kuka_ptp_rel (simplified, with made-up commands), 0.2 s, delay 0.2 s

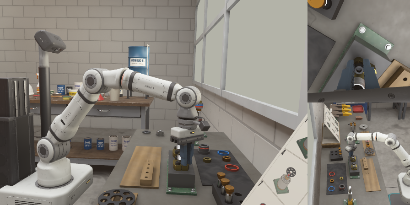R joints 15 34 68 1 78 32, 664 -160 94, 1 1 -100, -73 -68 -1, 15. Torso joints 277. Base. Camera 679 -957 397, -16 98 -13, 99 17 2

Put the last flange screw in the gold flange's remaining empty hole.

PTP_REL {A1 -0.10, A2 0.43, A3 -0.53, A4 0.28, A5 0.17, A6 -17.67}
GRIP(29.9)
